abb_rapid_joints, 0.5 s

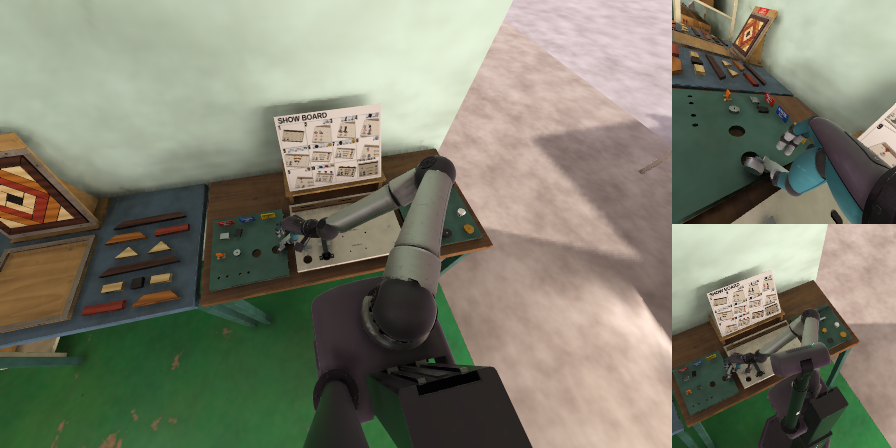R joints 33 90 50 114 -13 -26 -60, 446 254 938, 3 39 -92, 73 62 29, 29, tips 15 25 124, 24 69 126, 6 69 125, -10 40 66, -21 39 60. Torso joints 883. Base. Head -12 60. Camera 8 140 1752, 49 -10 -87, -20 -98 0
MoveAbsJ [33.3,90.5,50.2,114.4,-12.7,-26.1,-59.8], vmax, fine, tool0;
g_MoveTo 29.3;
Set_thumb [15.0,24.5,124.3];
Set_index [23.5,68.9,125.5];
Set_middle [5.9,68.7,125.0];
Set_ring [-9.9,40.2,65.8];
Set_little [-21.3,38.8,59.5];
Set_torso [883.5];
Set_base [0.0,0.0,0.0];
Set_head [-11.5,60.1];

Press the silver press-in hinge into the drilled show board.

MoveAbsJ [32.7,91.8,50.0,113.3,-13.3,-26.6,-59.7], vmax, fine, tool0;
Set_thumb [15.1,24.4,124.3];
Set_ring [-10.0,40.3,66.3];
Set_little [-20.5,38.8,59.1];
Set_base [0.0,0.1,0.0];
